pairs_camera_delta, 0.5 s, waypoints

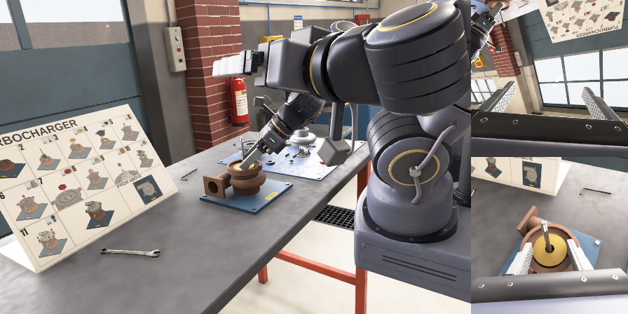R 28 12 913, -66 67 33, 13 -33 94, 56. L 32 -112 459, -52 -15 84, -85 -2 -53, 110. Base. Camera 394, -10 -94 -32

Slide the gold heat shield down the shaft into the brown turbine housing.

R: position x=-1 y=+0 z=+0 grip=+15 | L: position x=+0 y=+0 z=+0 rotation rx=+0.0 ry=+0.0 rz=+0.1 | base forward=+0 left=+0 turn_left=+0.0
